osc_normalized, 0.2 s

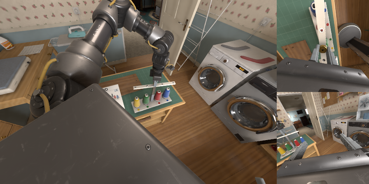R 371 -360 1104, 88 47 -7, 47 -88 0, 110. L 500 257 1053, 1 0 -100, -82 -57 -1, 24. Base. Head 43 54. Camera 103 49 1547, 43 40 -81, 68 -73 0

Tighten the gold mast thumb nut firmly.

[0.000, 0.000, 0.000, 0.000, 0.000, 0.000, -1.00, 0.000, 0.000, 0.000, -0.011, 0.003, 0.209, 0.77, 0.000, 0.000, 0.000, 0.000, 0.000]
